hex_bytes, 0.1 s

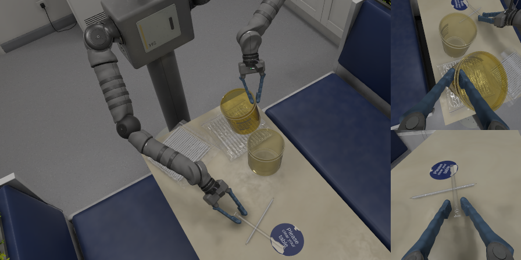R 7 1319 481, 62 60 -50, -63 0 -78, 24. L 102 1132 908, 5 84 -54, -100 0 -9, 4. Camera 2092, -11 82 56, 99 13 0

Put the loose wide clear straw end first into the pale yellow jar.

7FD80780C7F48037FACD7800800800800800800F9C
